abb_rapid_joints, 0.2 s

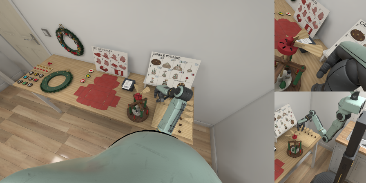R joints 15 13 118 36 -105 -26, 556 18 270, -6 18 -98, 84 54 4, 7, tips 19 37 149, 21 74 150, 8 52 90, -13 48 79. Torso joints 784. Base. Camera 100 22 936, 57 18 -80, 30 -95 0
MoveAbsJ [14.8,13.1,118.0,35.8,-104.9,-26.3], vmax, fine, tool0;
g_MoveTo 7.0;
Set_thumb [19.2,37.3,149.3];
Set_index [20.8,74.5,150.4];
Set_middle [8.4,52.2,89.5];
Set_ring [-13.3,48.5,79.4];
Set_torso [784.1];
Set_base [0.0,0.0,0.0];

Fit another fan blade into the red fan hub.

MoveAbsJ [20.2,10.9,116.6,34.3,-101.0,-27.1], vmax, fine, tool0;
g_MoveTo 7.2;
Set_thumb [19.0,37.4,149.3];
Set_index [20.6,74.7,150.4];
Set_middle [8.3,52.0,89.5];
Set_ring [-13.4,48.2,79.0];
